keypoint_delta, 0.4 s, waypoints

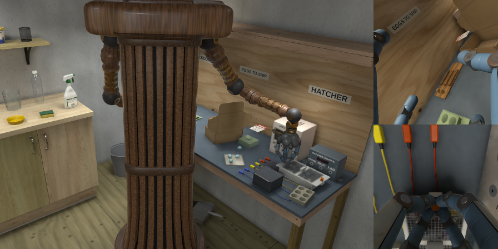R 616 956 1629, 0 100 0, 100 0 -10, 9, tips 0 -14 178, 14 0 178, 1 14 179, -15 -1 179. L 2 815 2200, 100 0 -6, -6 -1 -100, 109, tips 0 65 179, 110 0 179, 0 -64 179, -129 0 171. Base. Camera 1858, 1 42 91, 100 -3 0

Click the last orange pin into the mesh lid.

R500501499496500501505500500t500499500i501500500m500501500r499500500 L501500500499499496499499504t500500500i500500500m500500500r501500500 B500500500
